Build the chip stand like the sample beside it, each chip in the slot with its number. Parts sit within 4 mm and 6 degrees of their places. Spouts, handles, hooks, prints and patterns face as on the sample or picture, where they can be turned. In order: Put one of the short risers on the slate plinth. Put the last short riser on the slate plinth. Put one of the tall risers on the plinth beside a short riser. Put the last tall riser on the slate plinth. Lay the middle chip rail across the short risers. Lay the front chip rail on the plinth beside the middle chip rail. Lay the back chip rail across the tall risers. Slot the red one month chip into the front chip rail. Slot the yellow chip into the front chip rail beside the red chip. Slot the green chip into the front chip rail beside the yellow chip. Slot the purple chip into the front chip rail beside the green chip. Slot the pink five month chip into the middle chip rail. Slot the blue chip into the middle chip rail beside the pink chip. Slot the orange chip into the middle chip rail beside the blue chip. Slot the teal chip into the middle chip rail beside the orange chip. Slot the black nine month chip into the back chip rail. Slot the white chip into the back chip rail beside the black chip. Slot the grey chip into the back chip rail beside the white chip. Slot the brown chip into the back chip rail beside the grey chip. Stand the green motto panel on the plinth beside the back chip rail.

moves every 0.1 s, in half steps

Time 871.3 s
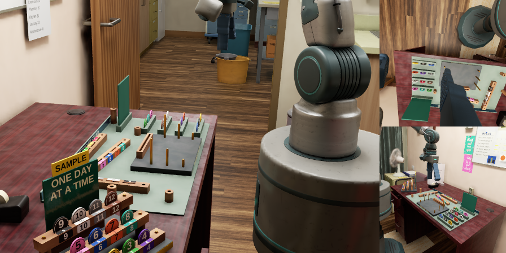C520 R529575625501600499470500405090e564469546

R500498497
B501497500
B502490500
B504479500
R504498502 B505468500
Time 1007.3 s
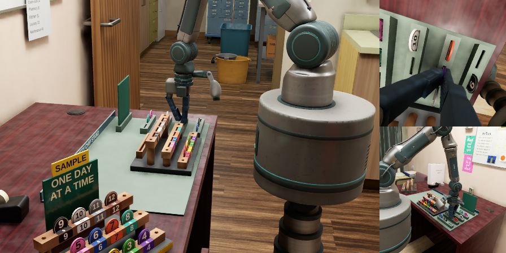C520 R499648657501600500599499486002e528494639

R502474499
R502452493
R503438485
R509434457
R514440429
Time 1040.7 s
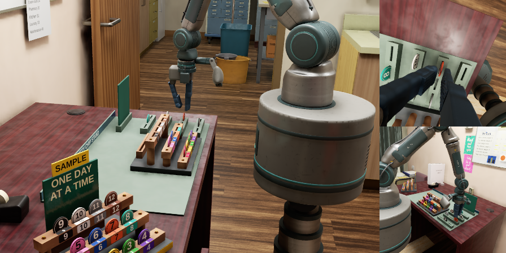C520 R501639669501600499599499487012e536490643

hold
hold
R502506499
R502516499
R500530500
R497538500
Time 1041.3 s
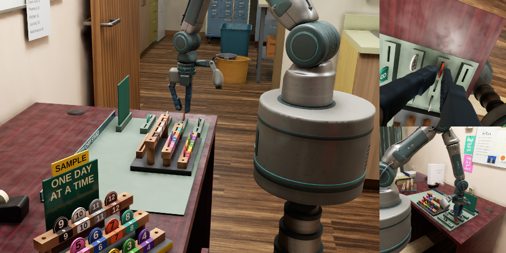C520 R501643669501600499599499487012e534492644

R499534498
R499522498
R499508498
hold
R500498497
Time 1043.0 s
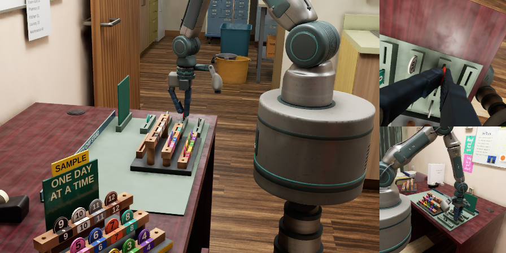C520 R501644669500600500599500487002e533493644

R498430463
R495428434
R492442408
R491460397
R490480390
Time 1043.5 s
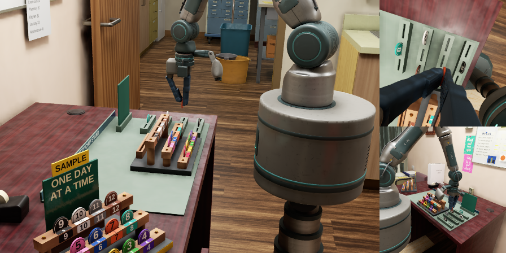C520 R499629652501600501599500487002e539481629

R490488387
R491496384
R491500384
R489506385
R490508387
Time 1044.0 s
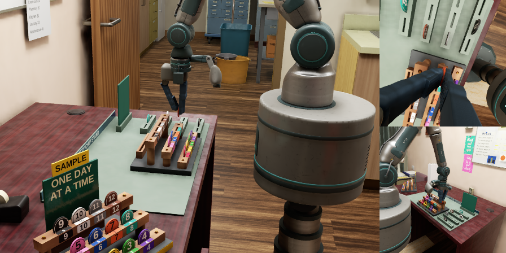C520 R496628624501600501599499487002e537478613

R490512392
R493514403
R494516430
R499514457
R500508482
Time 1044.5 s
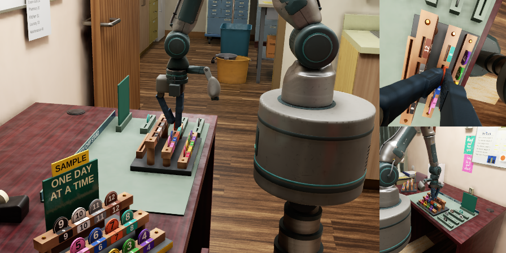C520 R494632603501600501599499487002e533480601

R501502494
hold
hold
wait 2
R503498503
hold
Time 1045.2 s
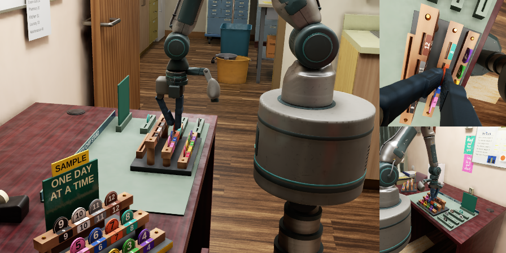C520 R494633602501600500599499487002e532480601

hold
hold
hold
R501502502
R501506502500502500500
R500510500
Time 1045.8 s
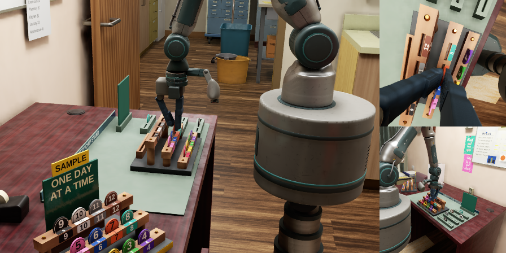C520 R494634603501600500599499486002e531481601

R500510500
R501510502
R501508502500500500507
R503508500
R503508500
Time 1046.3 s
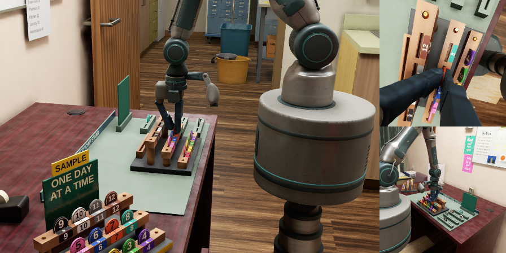C520 R494637603501600500599499486002e529483601

hold
hold
hold
hold
R503500500500500500510
hold
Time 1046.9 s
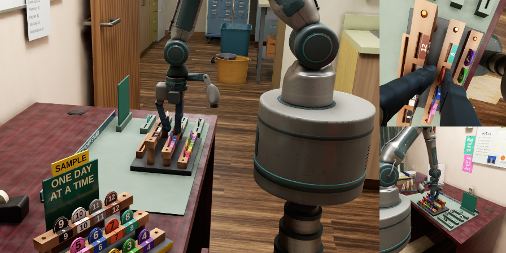C520 R494637603501600500599499486015e528484602

hold
R503498500
hold
R503498500500500500493
hold
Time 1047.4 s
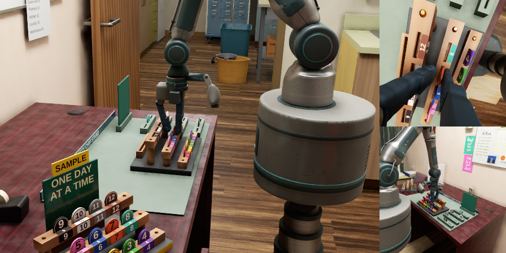C520 R495637603501600500599499486014e528483602

hold
hold
hold
R503484500
R503470500
R501442502
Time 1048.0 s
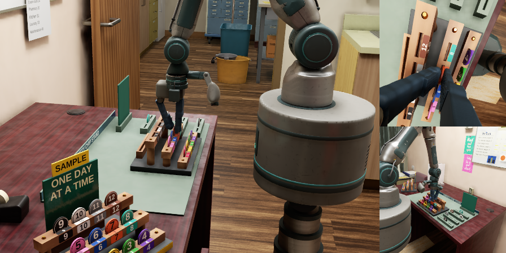C520 R495635603501600500599499486006e530482601

R499422506
R494406518
R488410533500500500506
R477432557
R469462576
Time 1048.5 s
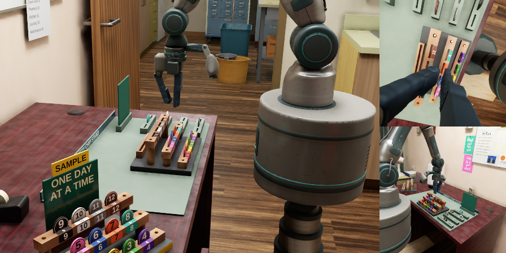C520 R492615609501600500599499486012e546472604

R464496592
R462520596
R462536593
R464544592
R464550589
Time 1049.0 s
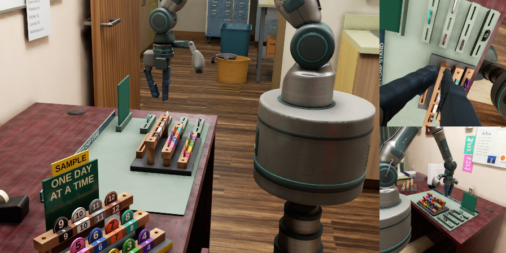C520 R482620632501600499599498486012e537479616

R464554589
R464556586
R466556585
R468552578
R472546570
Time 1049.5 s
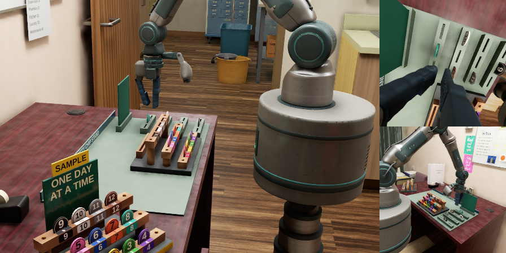C520 R473633653502600499599498486012e525493630

R479536550
R487524531503498503500
R494512512
R500502503501500502500
hold
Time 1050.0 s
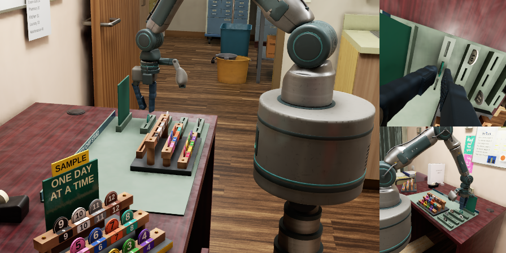C520 R469639661501600500599499487012e522499635

hold
hold
hold
R500498497
R499496496
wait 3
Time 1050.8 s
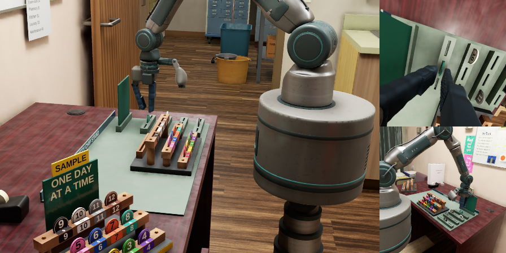C520 R469639661501600500599499487012e522499635

R503506500
R503516500
R502532499
R499538498
R499534498
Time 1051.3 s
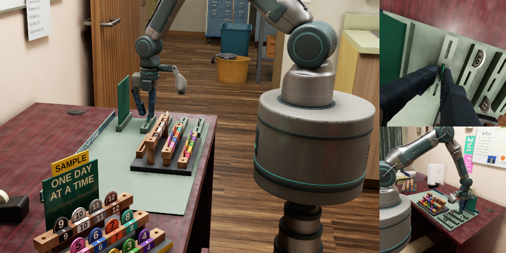C520 R469646661501600500599499487012e519503636

R499522498
R500510500
R502502499
hold
R502496499500502500487
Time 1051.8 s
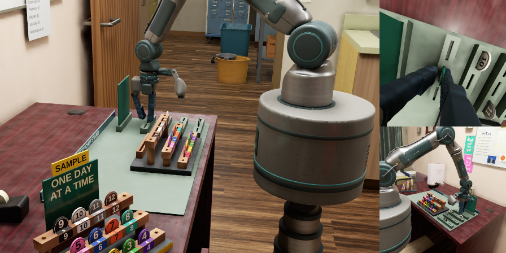C520 R469648661501600500599499487012e517505637

R502498499
R502498499500500500500
hold
hold
hold
R502486499
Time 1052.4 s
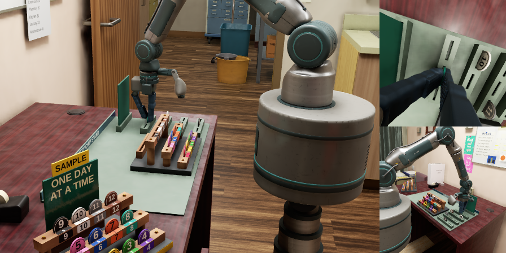C520 R469648661501600500599499486002e517505637

R502472499
R503450495
R509434485
R521420465
R533416442
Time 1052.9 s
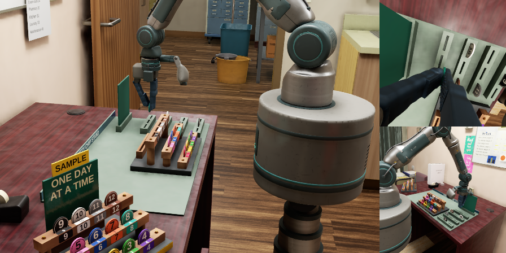C520 R471634657500600500599500486002e523496633

R545430419
R554446405
R559466398
R560476397
R560490397
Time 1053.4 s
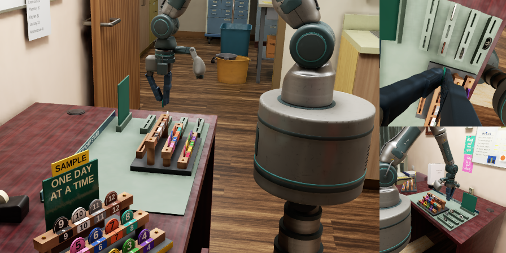C520 R485623633500600501599500486002e535480618

R559502398
R554524407
R546538421
R531544449
R514536476
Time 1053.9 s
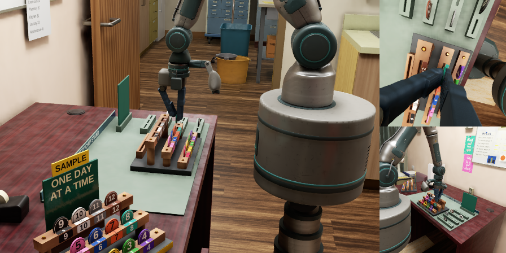C520 R495631614501600500599499486002e535479608

R503522495
hold
R503498500
hold
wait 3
R501498502
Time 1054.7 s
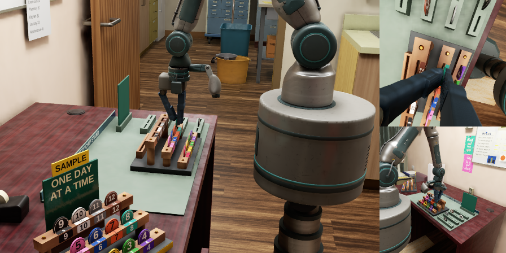C520 R496633614501600500599499486002e533480608

hold
hold
R503498500
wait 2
R503500500
R503504500
R501508502
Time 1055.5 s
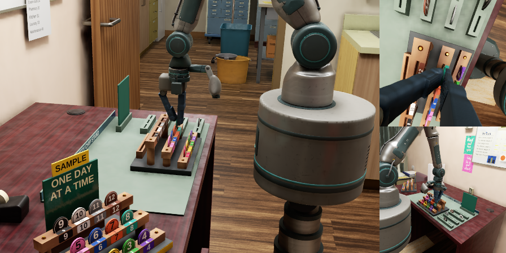C520 R496633614501600500599499486002e532481608

R500510500
R500508500
R502508499
R503508500500500500507
R503510500
